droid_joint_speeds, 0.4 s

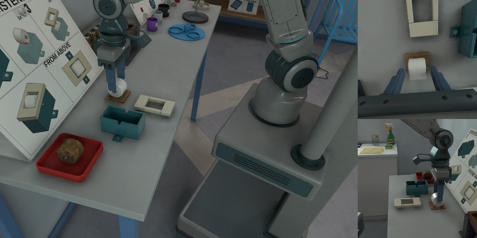R joints -46 25 -16 102 8 54 10, 475 270 54, 0 -1 -100, -29 96 -1, 55. Torso joints 378. Camera 10 794 515, 33 -68 -65, -86 -50 9

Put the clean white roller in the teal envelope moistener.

[-0.01, -0.03, 0.00, -0.02, -0.01, 0.04, 0.01, 0.77, 0.000]
